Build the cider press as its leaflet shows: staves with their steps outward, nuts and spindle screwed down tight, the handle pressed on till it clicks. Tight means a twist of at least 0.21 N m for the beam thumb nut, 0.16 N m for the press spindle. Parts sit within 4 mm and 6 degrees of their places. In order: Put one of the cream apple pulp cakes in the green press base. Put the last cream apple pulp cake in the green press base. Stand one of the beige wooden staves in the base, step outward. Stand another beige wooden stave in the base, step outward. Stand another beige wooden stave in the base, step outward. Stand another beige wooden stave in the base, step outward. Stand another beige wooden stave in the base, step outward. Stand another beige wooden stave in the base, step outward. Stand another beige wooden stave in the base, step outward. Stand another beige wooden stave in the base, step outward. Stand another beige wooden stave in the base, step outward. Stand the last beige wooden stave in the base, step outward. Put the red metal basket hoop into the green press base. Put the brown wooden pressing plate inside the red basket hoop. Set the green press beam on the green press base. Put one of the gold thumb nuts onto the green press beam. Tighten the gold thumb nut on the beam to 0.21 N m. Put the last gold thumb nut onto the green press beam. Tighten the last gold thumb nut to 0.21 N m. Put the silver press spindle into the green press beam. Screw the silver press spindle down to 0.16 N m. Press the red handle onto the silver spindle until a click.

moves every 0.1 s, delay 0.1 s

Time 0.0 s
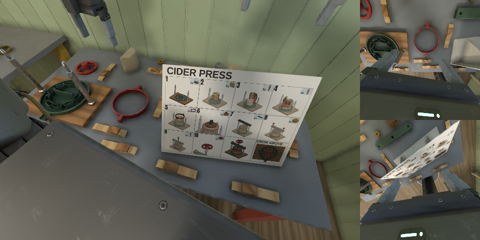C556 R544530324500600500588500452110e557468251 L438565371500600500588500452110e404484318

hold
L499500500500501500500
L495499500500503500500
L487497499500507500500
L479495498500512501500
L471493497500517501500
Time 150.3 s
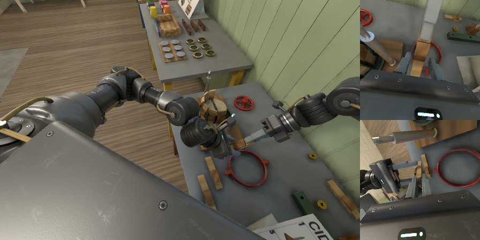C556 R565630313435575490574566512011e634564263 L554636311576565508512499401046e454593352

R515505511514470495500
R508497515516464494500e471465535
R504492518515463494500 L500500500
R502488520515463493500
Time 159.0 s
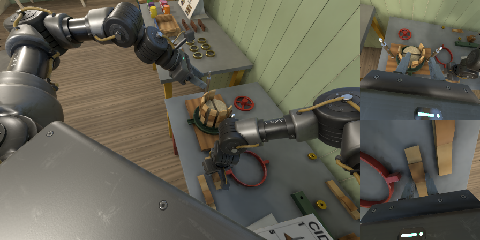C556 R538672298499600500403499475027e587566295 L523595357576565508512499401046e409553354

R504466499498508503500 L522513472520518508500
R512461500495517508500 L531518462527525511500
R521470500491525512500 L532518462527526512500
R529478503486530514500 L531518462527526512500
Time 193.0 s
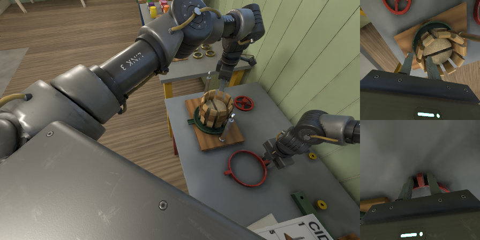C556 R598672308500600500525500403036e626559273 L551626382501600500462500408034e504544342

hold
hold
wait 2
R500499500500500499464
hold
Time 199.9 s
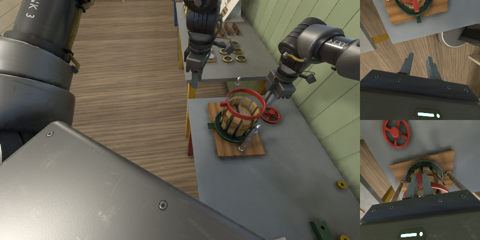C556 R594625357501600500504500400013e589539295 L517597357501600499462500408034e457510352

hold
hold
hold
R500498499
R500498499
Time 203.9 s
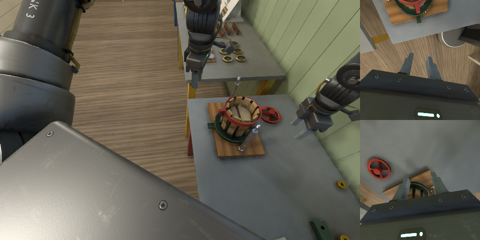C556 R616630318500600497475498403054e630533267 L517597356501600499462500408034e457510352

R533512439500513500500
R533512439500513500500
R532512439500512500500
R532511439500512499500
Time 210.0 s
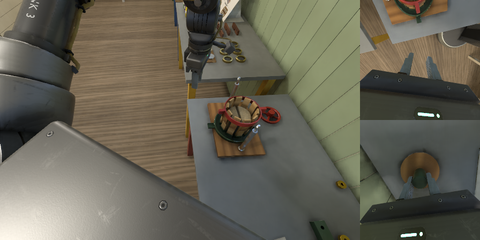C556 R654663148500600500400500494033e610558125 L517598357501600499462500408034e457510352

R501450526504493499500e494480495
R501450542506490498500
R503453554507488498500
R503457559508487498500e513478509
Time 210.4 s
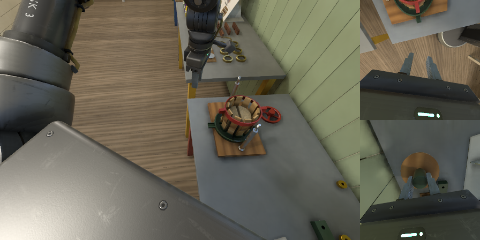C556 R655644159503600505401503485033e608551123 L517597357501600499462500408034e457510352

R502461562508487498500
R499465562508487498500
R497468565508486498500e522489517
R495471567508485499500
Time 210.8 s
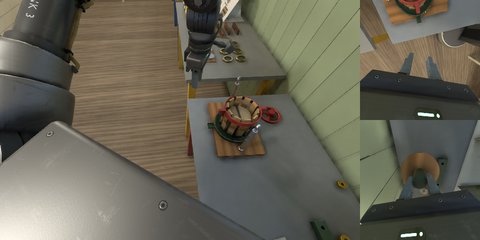C556 R655630182504599516405508469033e613545127 L517597357501600499462500408034e457510352

R495476569507485499500
R496481569507486498500
R493490569507486498500
R487500569507487498500
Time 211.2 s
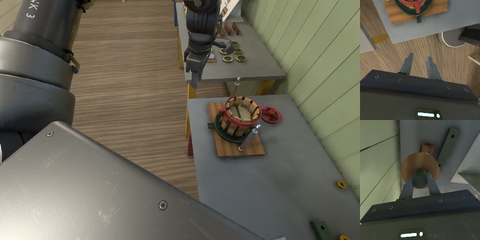C556 R654622208502597525413514452033e624544136 L517598357501600499462500408034e457510352

R481508567505488500500
R476511565502488501500
R473512564499488502500
R471513562497488502500
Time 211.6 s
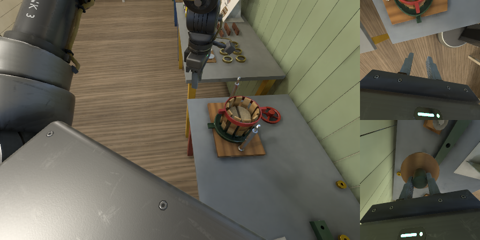C556 R647625234497595530422517439033e638548151 L517597357501600500462500408034e457510352

R469512561497488502500
R468511561497488502500e527516576 Le499500500
R468510561497488502500e521512579
R468510561497488501500
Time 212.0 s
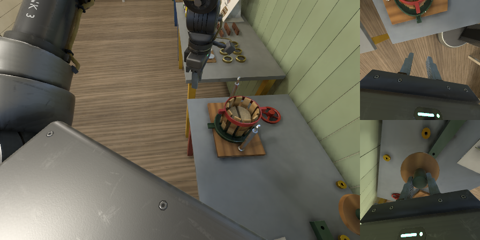C556 R635630257490596524432511427033e651555177 L517597357501600499462500408034e457510352

R466509561497487501500
R466507560497487500500e501502582
R467500560497487498500e495486584
R467493559496487497500e488472585
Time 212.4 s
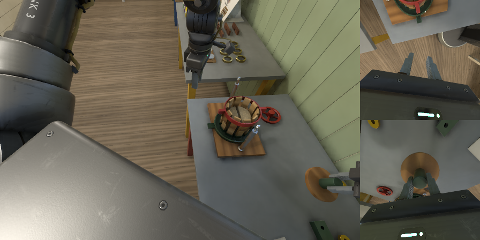C556 R623634280485597518446507416033e655559208 L517598357501600499462500408034e457511352

R467485558497486496500e480466581
R468480558497486495500e473462577
R469477556498486495500e467464571
R469474556498485495500e461463566
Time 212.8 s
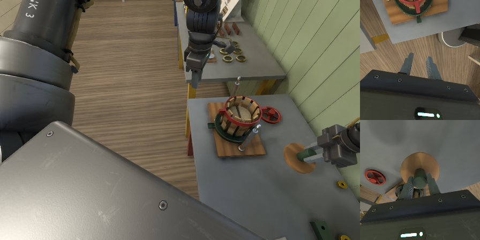C556 R610627305489599510464505407033e645543247 L517597356501600499462500408034e457510351

R468473556499485495500e457468561
R467474555499485495500e452474557
R465475555499485495500e447475553
R463477554499484495500e440473550
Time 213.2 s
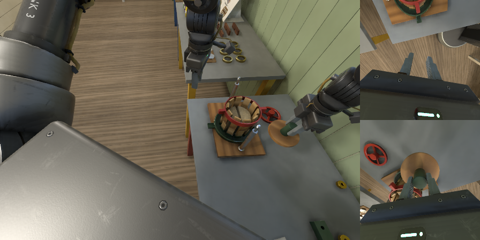C556 R599619324493600506481505402033e633535264 L517597356501600499462500408034e457510352

R459480551499484495500e434477547
R455483549499483496500
R451489547498482496500
R452495543498482496500
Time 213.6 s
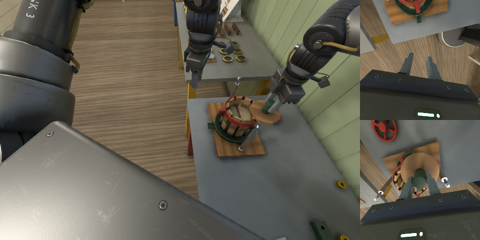C556 R584612343497600503503503400033e608526283 L517597356501600499462500408034e457510352

R462509532498486497500
R477519519499491498500
R492518507
hold
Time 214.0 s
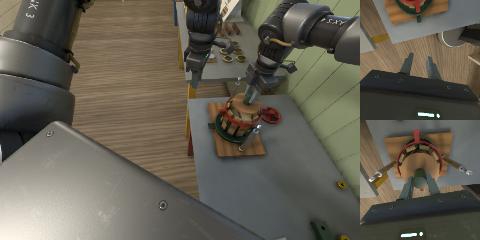C556 R571616354501600500520499402033e584530294 L517597356501600499462500408034e458510351

R502501499501500500500
R500499499
hold
hold
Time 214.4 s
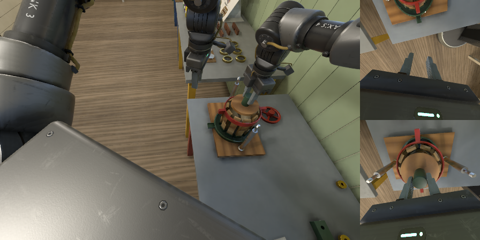C556 R571617355501600500521500402033e582532295 L517597357501600499462500408034e457510352

R501506500
R501514500500500501500
R501520500
R500522500
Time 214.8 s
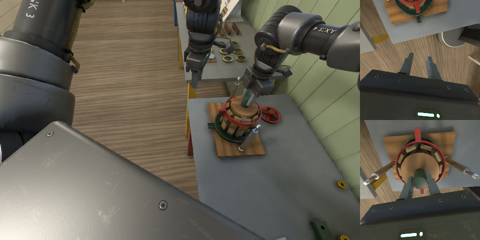C556 R571621355500600500521500402033e583533296 L517597357501600499462500408034e457510352

R500523500
R499524500
R500521500500500500500
R500517499
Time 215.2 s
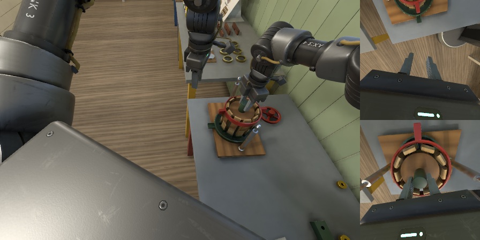C556 R571631355500600500521500402033e583541297 L517597356501600499462500408034e457510352

R500510500
hold
hold
hold
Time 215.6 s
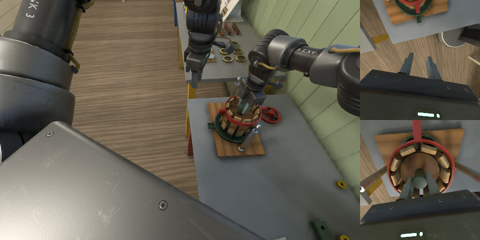C556 R571633355500600500521500402033e582543297 L517597357501600499462500408034e457510352

hold
R500501500500500500521
hold
hold
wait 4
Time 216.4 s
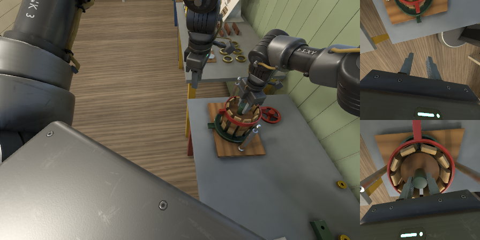C556 R571633355500600500521500402033e582543297 L517597357501600499462500408034e457510352

hold
R500499499
hold
hold
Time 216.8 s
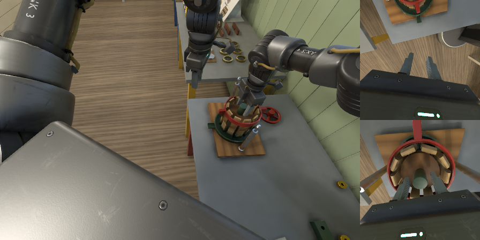C556 R571634355500600500521500402054e582543297 L517597357501600499462500408034e457510352

hold
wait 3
R501500500
hold
hold
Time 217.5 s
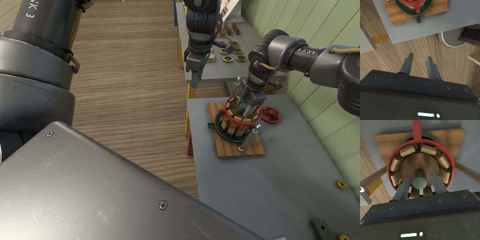C556 R571634355500600500521500402054e583543297 L517597357501600499462500408034e457510352

hold
R500481499500501500506
R504464495500503500500
R517460482500511500500
R530472464500519501500
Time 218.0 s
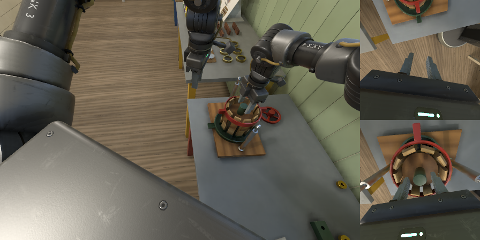C556 R572625354500600500518500402060e587535294 L517597356501600499462500408034e457510351

R539489451499524501500
R540502445499524501500
R537511441498523501500
R533514440499522500500e557502461
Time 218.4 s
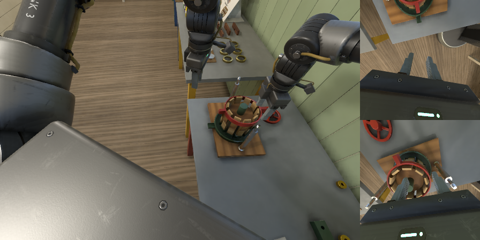C556 R583621339500600500492500400060e606532286 L517597357501600499462500408034e457510352

R530516438498522500500e550501460
R527517437498521500500e546504459
R526518437498521501500e544510457
R526519438499521501500e542513454
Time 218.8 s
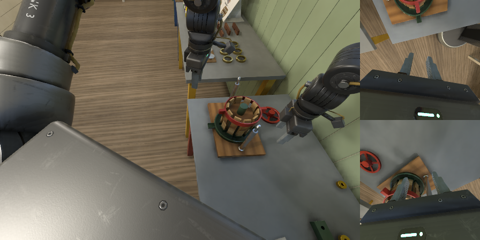C556 R597628313499600499461499408060e631534266 L517597357501600499462500408034e457510352

R525519438499521501500
R524519437499521501500
R523519436499520501500
R523518437500520500500
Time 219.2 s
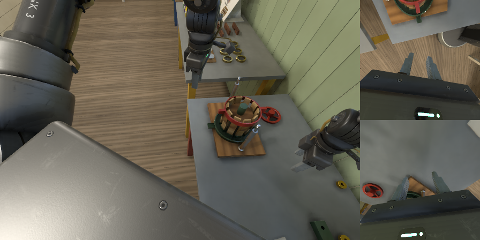C556 R606635289498600499437497422060e645540246 L517597356501600499462500408034e457510352

R522518437500520500500
R522518437500521500500
R522517437500521500500
R521517436500520500500
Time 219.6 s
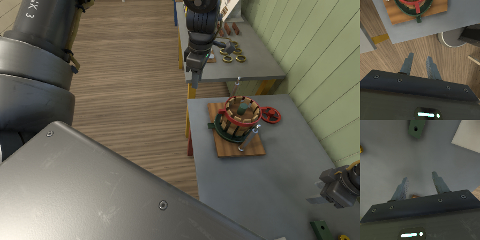C556 R614642265497600500419498442060e654547222 L517597357501600499462500408034e457510352

R521517436499520500500
R520516436499520500500
R520516436499521499500
R520515435500521499500
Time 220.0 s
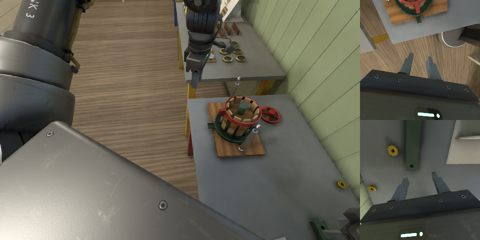C556 R621647244497600500408497462060e655551201 L517597357501600499462500408034e457510352

R519514435500520498500
R518513438499519497500
R511508459499513498500
R505503482
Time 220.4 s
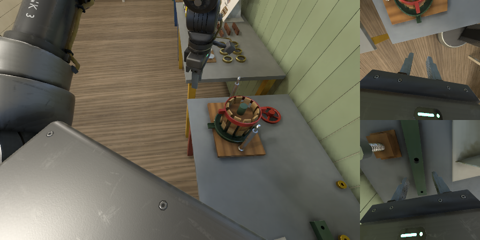C555 R629654217500600500400500491060e646556166 L517597357501600499462500408034e457510352

hold
R501500501
hold
hold
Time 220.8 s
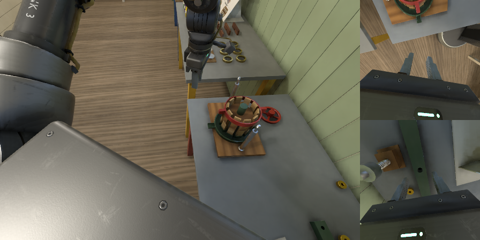C556 R629654215500600500400500493060e646556164 L517597356501600499462500408034e457510351

R500516500
R500532500
R500539500500500499500
R500534500
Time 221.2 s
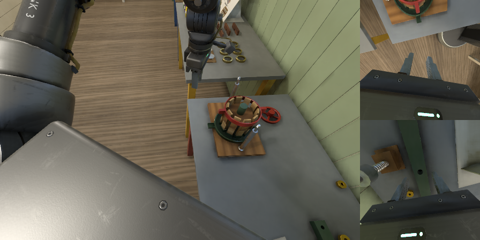C556 R630659215500600500400500493060e647556167 L517597357501600499462500408034e457510352

R500526500
R500519500
R500510500e499507503
Re499504499
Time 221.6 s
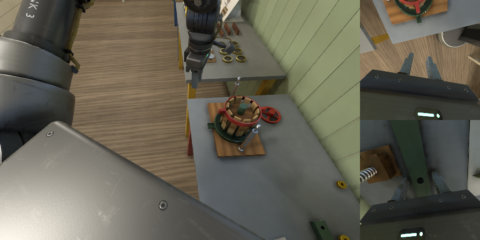C556 R630670215501600500400501493060e650559174 L517597357501600499462500408034e457510352

hold
hold
hold
R499500500500500500460
R499500500500500500460
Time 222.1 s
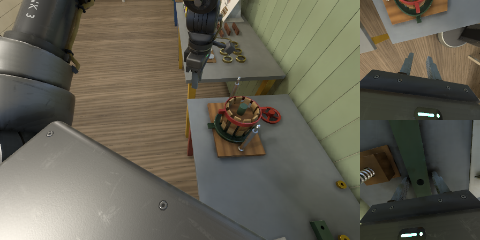C556 R630672215501600500400501493060e649560173 L517598357501600499462500408034e457510352

R500500500500500500460
R500500500500500500460
R500500500500500500490
R500500500500500500490
